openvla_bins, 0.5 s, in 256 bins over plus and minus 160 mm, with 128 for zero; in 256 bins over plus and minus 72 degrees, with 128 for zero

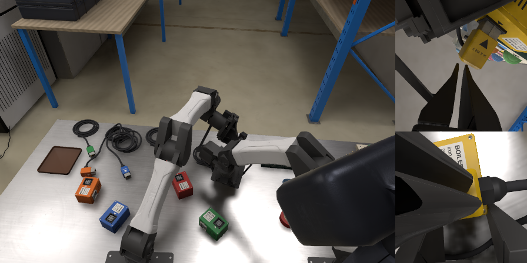R 137 124 1034, 17 30 94, 93 27 -26, 55. L 148 56 982, 84 54 0, 21 -33 92, 8. Camera 817, 2 -73 -68

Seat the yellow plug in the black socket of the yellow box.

128 128 128 128 128 128 152 127 130 130 127 128 128 27
